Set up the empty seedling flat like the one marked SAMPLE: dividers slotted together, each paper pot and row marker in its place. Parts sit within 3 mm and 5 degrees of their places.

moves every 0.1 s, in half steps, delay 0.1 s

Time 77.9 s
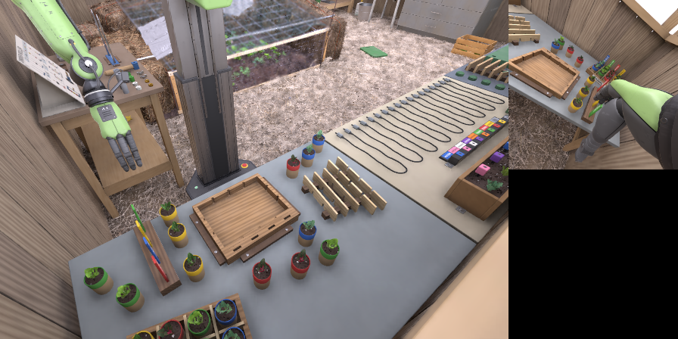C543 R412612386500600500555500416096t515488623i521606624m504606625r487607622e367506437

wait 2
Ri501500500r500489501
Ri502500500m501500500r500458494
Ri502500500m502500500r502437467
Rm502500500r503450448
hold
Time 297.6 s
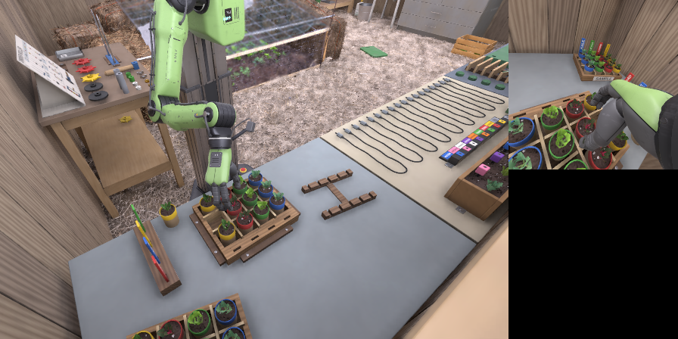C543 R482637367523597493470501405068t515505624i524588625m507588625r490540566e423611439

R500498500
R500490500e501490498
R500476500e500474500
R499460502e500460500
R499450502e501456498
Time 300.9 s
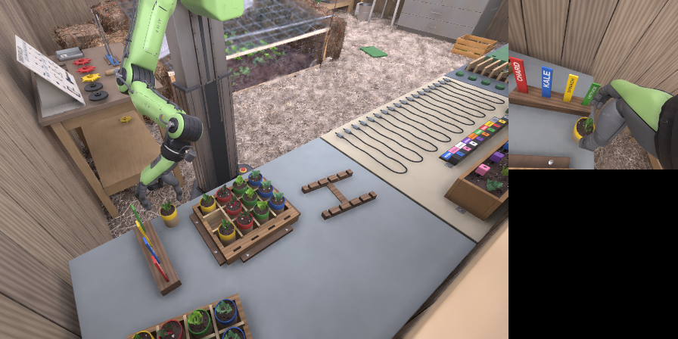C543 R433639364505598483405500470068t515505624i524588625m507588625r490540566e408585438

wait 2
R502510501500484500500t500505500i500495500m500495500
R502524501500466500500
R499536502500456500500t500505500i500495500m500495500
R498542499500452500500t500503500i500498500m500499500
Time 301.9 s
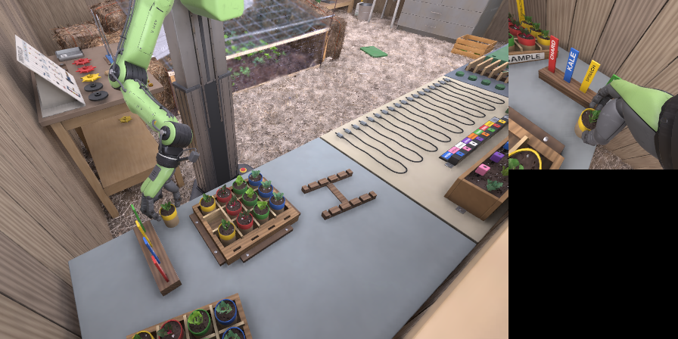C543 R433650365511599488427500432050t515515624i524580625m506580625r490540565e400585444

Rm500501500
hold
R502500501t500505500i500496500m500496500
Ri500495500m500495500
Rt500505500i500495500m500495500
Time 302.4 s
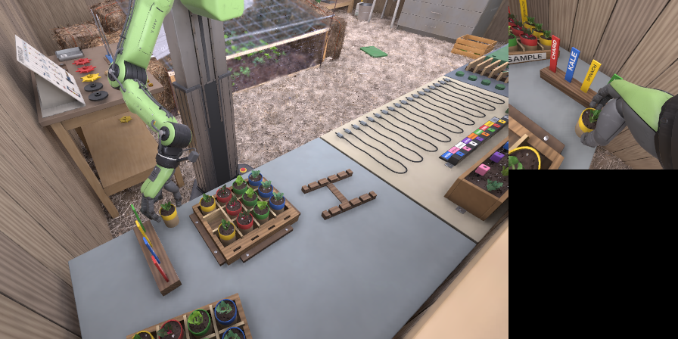C543 R433650365512598487427500432053t515513624i524581625m506581625r490540566e399585444

Rt500504500i500495500m500495500
Rt500504500i500495500m500495500
R500500500t500504500i500495500m500495500
Rt500501500i500499500m500499500
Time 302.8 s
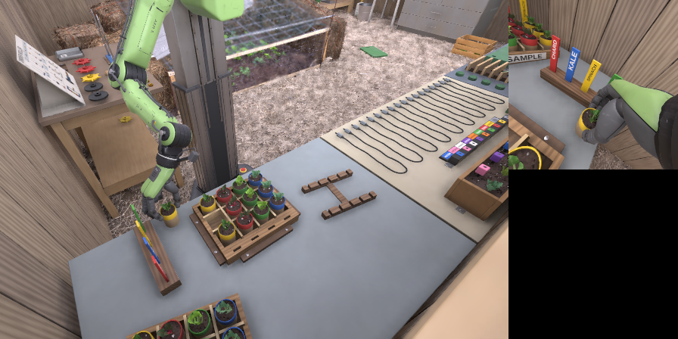C543 R433650365512598487427500432042t515518624i524575625m506575625r490540566e399585444

Rt500506499i500498499m500499499r500500499
Rt500509499i499497499m500498499r500500497
R500496500500504500500t500508499
R502490501500510500500t501508499i499495500m500496499r500500497
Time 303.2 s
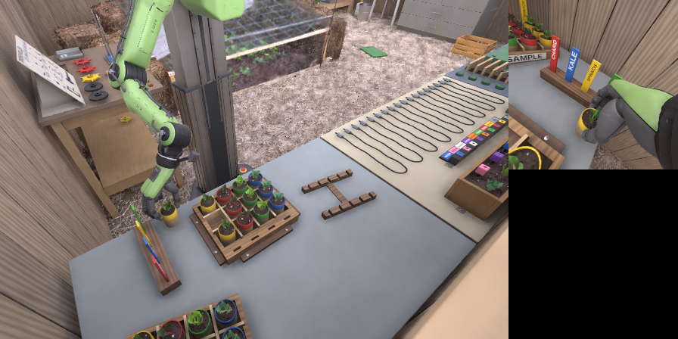C543 R433650365512598487427500432041t515519624i524574625m506574625r490540565e399585444

R502482501500516500500r500500497
R502476501500522500500
R497472501500534500500r500500497
R497468501500540500500
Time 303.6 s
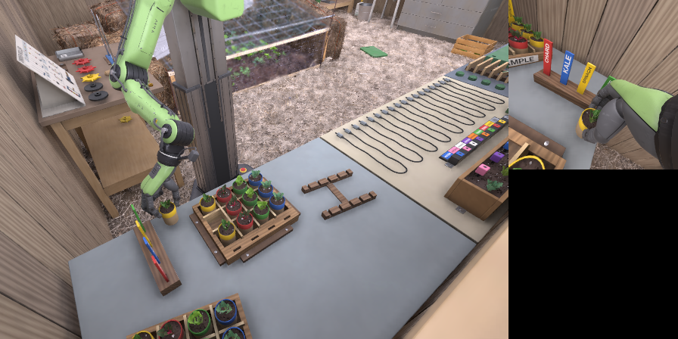C543 R433646365510598486420500440040t515519624i523574626m506574625r490540561e401585443

R513460493500526500500r500501497
R533452486502502501500
R562454474503466499500
R584462466501438498500t500508499r500501499
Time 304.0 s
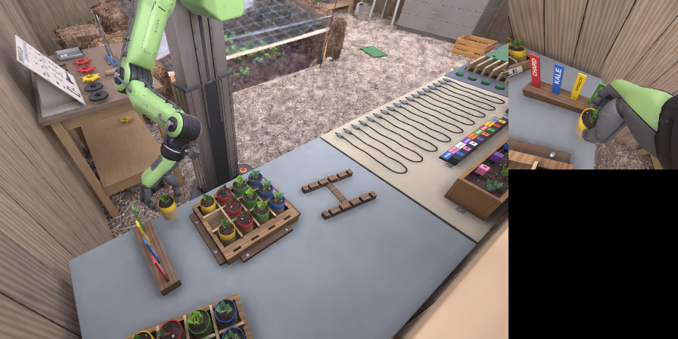C543 R436638363508598485411500455040t515519624i523574626m506574625r490541558e406585438

R598468469498428499500
R603476478497432501500
R595488492498442499500
R580502502498454499500
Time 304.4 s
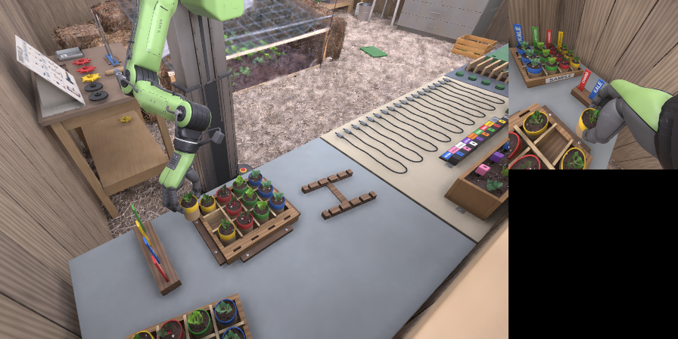C543 R456631357514599490442500419040t515519624i523574626m506574625r490542557e412587436

R556510510500468500500
R534514509500482500500
R515510506501492498500
R505504503
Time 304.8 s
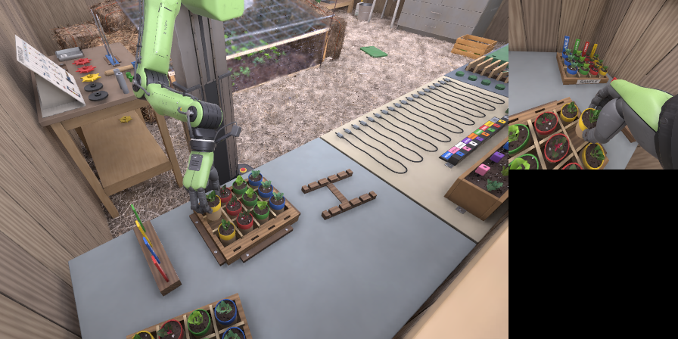C543 R469632358516599494464500407040t515519624i523574626m506574625r490542557e418590438

hold
hold
hold
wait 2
R499506502499500497500
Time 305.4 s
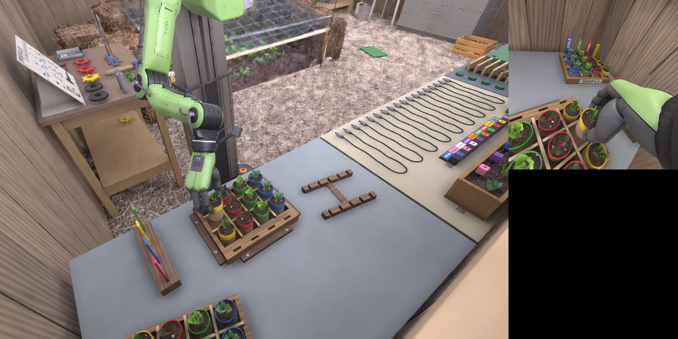C543 R470633358516598494465500406040t515519624i523574626m506574625r490542557e419590439

R496514503496498495500
R497528501497494496500
R500538500500492500500
R502542501502490501500
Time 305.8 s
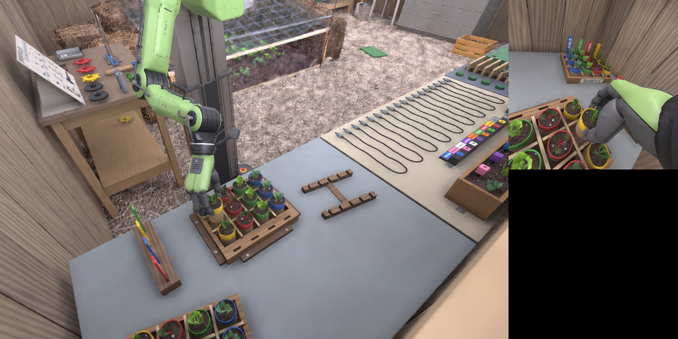C543 R469636358519598493467499406040t515519624i523574626m506574625r490542557e417590440

R500538500500490500500
R500530500
R499522502500496500500
R500516500500496500500
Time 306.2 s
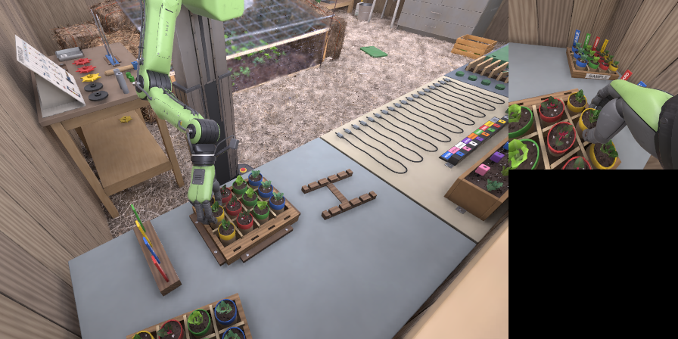C543 R470645358519598495473500404040t515519624i523574626m506574625r490542557e418592442

R500512500500496500500
hold
hold
R499500502
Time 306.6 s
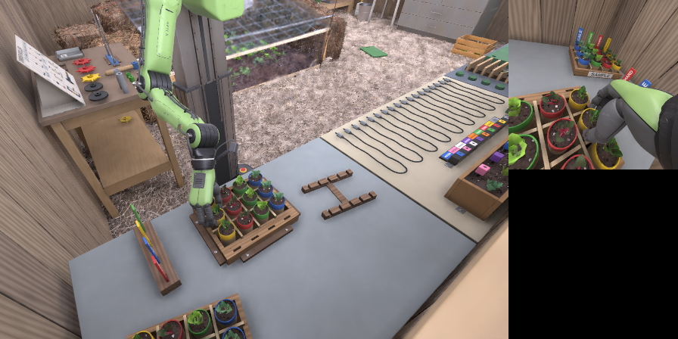C543 R470647358519598495475500403040t515519624i523574626m506574625r490542557e419592442

hold
Rt501506499i500497499m500497500r500501500
R500498500t500502500i500499500m500499500r500501500
Rt500499500i500501500m500501500r500499500
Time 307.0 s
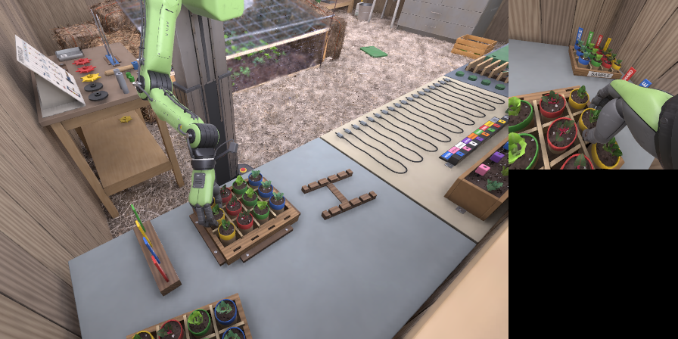C543 R470648359519598495475500403040t515519624i524574626m506574625r490543557e419592442

R500496500t500498500i500502500m500502500r500499500
Rt500497500i500503500m500504500
R500492500500502500500t500496500i500504500m500505500
R500486500500504500500t500492500i500509500m500508500r500499504
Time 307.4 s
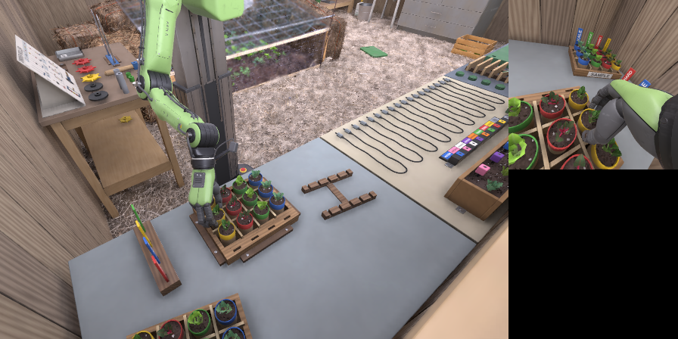C543 R469647359519598495475500403046t515516625i524577626m506577625r490542557e419592442

R502478501500504500500t500494500i500507500r500499505
R502470501500506500500r500498506
R504456502498510499500r500499505
R497444501500512500500r500500504
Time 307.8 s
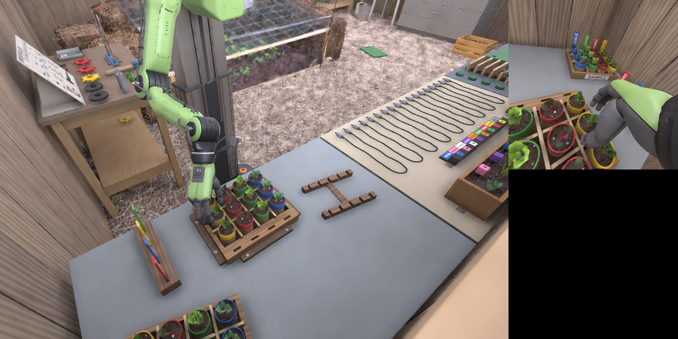C543 R470641359519598494471500404059t515510625i524584626m506584625r490540563e418591441

R461450493508518515500
R418462483515526531500
R389464479519534537500
R374464477520540538500
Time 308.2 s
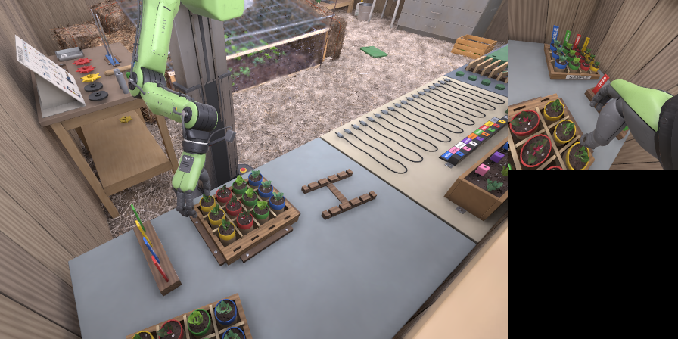C543 R457631357504600498456500410060t515509625i524584626m506584625r490540566e416588436

R370464480519546535500
R372470485518546530500
R389482490514542524500
R410494495509534516500
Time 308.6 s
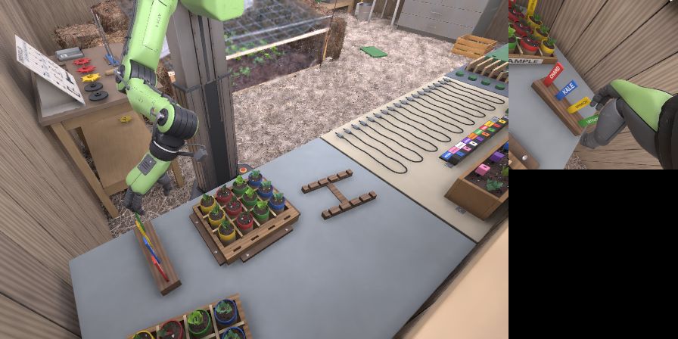C543 R430625353482597515429497430060t515509625i524584626m506584625r490540566e414580426

R437504498506524510500
R459508501503514506500
R480506503501506503500
hold
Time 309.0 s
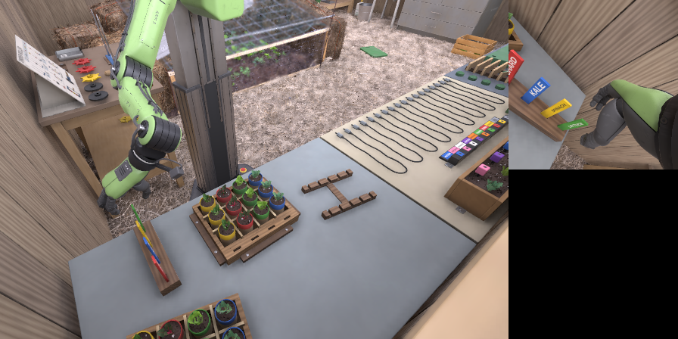C543 R418626353478595522419495442060t515509625i524584626m506584625r490540566e413576423

R499500502500500500500
hold
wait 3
Rt500508500i500493500m500491500
Rt500512500i500489500m500488500
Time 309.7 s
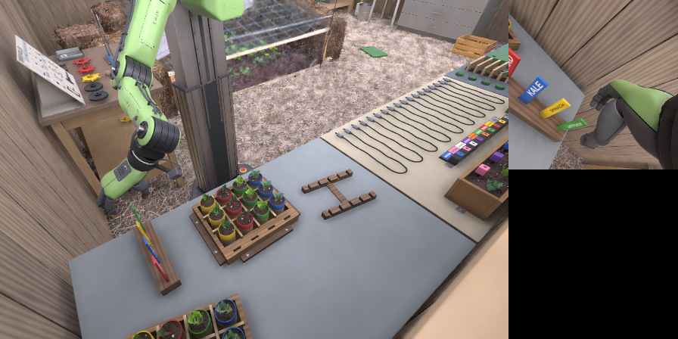C543 R418626353478595522419495442060t515509625i524584626m506584625r490540566e413576423

Rt500511500i500489500m500488500
Rt500510500m500495500
Rt500503500i500494500m500495500
Rt500503500
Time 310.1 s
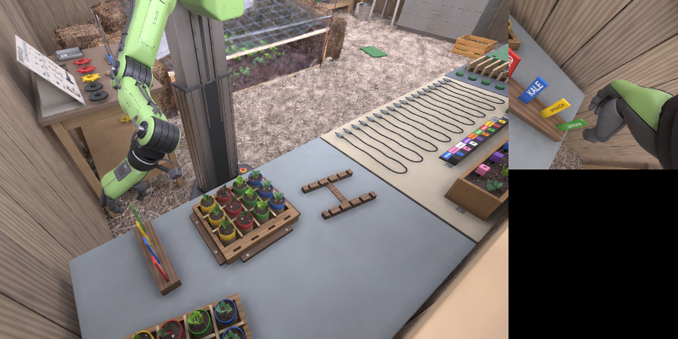C543 R418626353478595522419495442036t515521625i524573626m506571625r490540566e413576423

Rt500502499i500497499m500497499
Rt501508499i500495499m500496499r500500497
Rt500501500i500499500m500501500r500500501
Ri500501500m500501500r500500501
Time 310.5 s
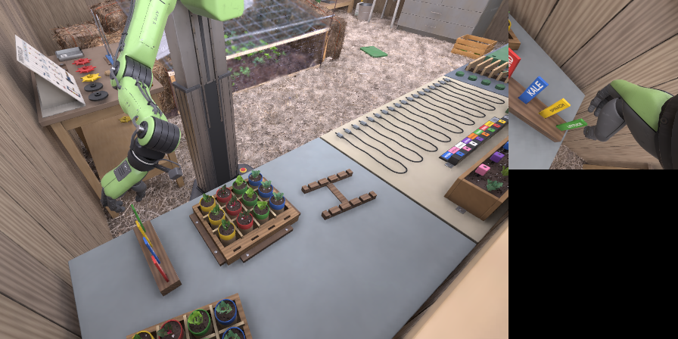C543 R418626353478595522419495442027t515526624i524568625m506567625r490540565e413576423

hold
Ri500501500
hold
R500504500t500505500i500496500m500496500
R500512500
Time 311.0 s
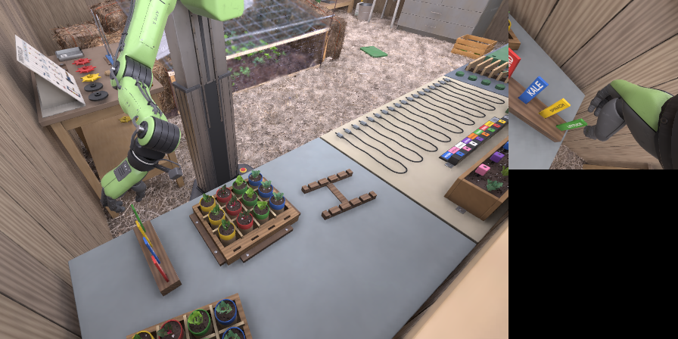C543 R418626353478595522419495442028t515525624i524568625m506568625r490540566e413576423

R501522503496498498500i500495500m500496500
R501530503495498497500t500503499i500499500m500499500
R499532502496500495500t501510497i499496499m500496499r500500498
R500526500497500496500t500502500i500499500m500499500r501500500
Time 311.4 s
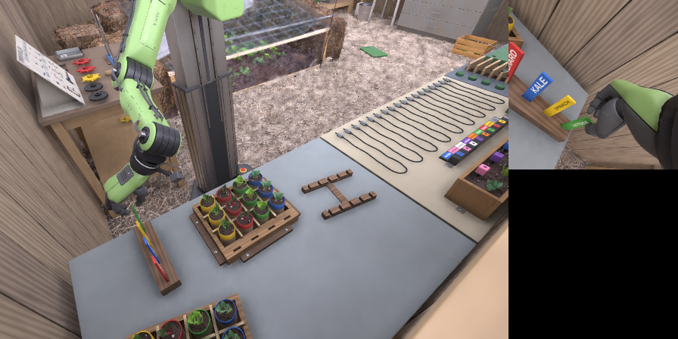C543 R418631353480596520419495441018t515531624i524564625m506564625r490540566e413577424

R500516500t500506498i500496499m500497499r500500498
R500506500498500499500t499495502i500502501m500502501r500500501
Ri500501501m500501501
hold
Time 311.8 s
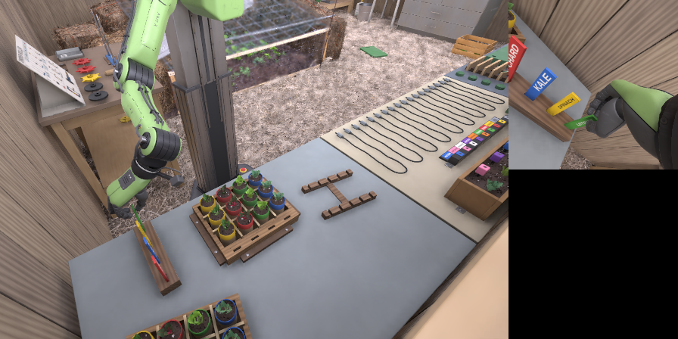C543 R418634353481596518419495442013t515534624i523562625m506563625r490540565e413578425

Rt500498500
Rt500506500i500494500m500495500
hold
Ri500493500m500495500
Rt500505500i500493500m500495500
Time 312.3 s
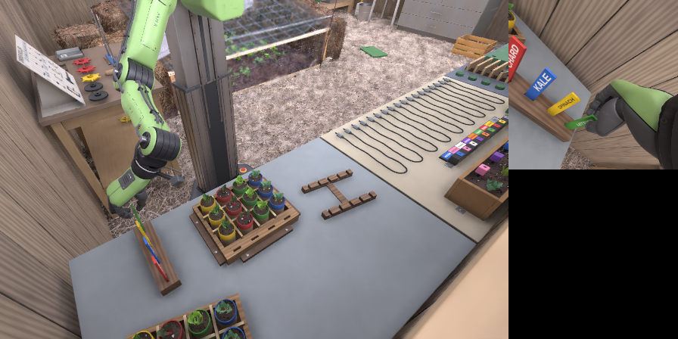C543 R418634353481596518419495442009t515535625i524559626m506560625r490540566e413578425

Rt500505500i500493500m500495500
Rt500501500i500497499m500495500
Rt500504499i499495499m500499500
Rt501510497i499494498m500498498r500500499
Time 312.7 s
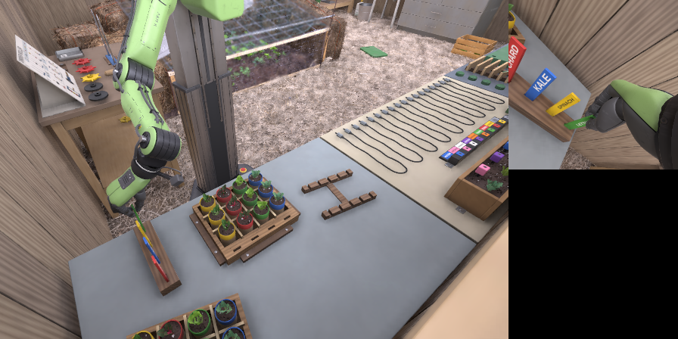C543 R417634353481596518419495442002t515537625i524554627m506555626r490540566e413578425

Rt502515495i498492497m499496497r500500497
Rt502517494i498491497m499494497
R502498501i498493497m500496498r500500497
R502492501m500496498r500500497
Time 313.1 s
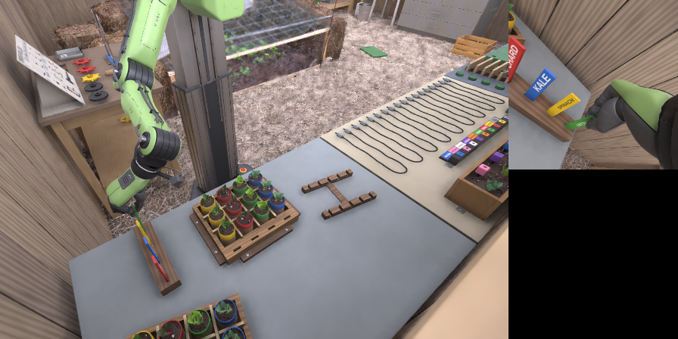C543 R417634353481596518419495442000t515538625i524552626m506554625r490540563e413578425

R502484501499500502500
R502476501501500503500r500500497
R504468500501500503500
R510458499501498503500r500501497
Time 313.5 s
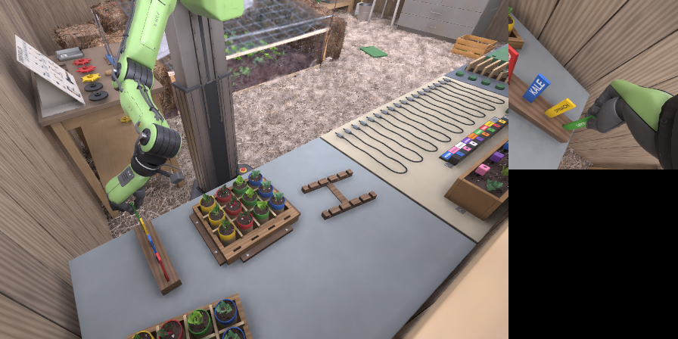C543 R418631353480596518419494442000t515538625i524552626m506554625r490541560e412578425

R521462500501486503500
R541478499501466498500
R554492502500454496500i499495498r500501498
R555498503500454496500
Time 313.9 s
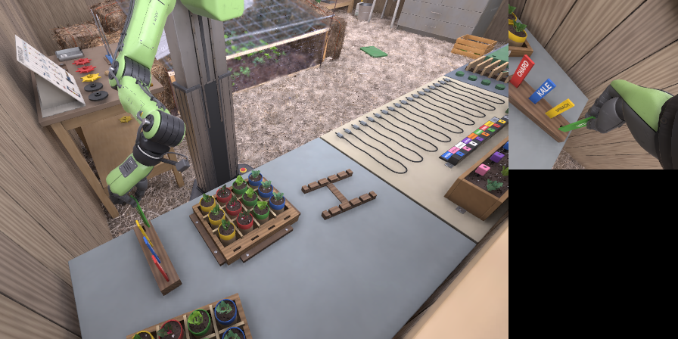C543 R423624353477596516427494432000t513538625i524550626m506555625r490541557e411577425

R545502501502462496500
R531502501501474498500
R518502501499486497500
R507500499
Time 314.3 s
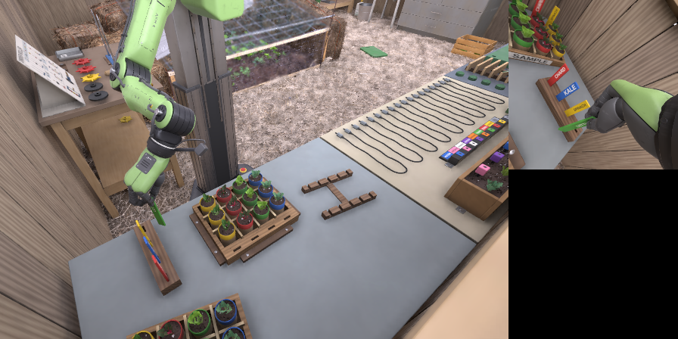C543 R432624353475596510449495414000t513538625i524550626m506555625r490542556e409579428

hold
hold
Rt505517494i498496498m499494497r500501500
R505494498500498500500
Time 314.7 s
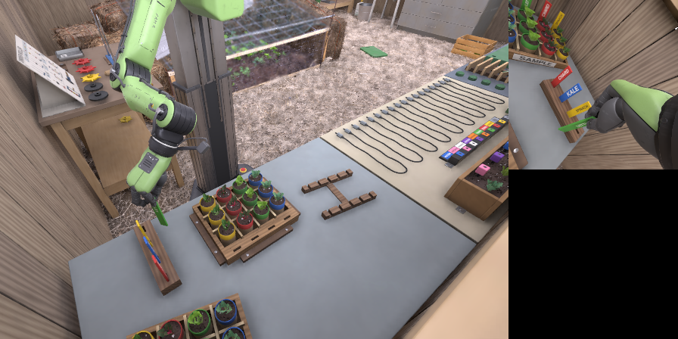C543 R433624353475597509450495413000t513538625i524550626m506555625r490542556e409579428

R512484495502492501500
R524466490501484503500
R538448484499476502500
R547438480498472504500
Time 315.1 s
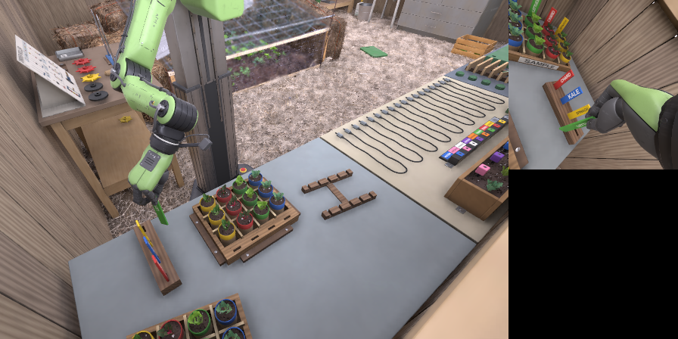C543 R435620352474596508456495410000t514538625i523551626m506555625r490543556e410579427

R549436481498472504500
R543444484499476502500
R532460488499484502500
R520476493498492499500
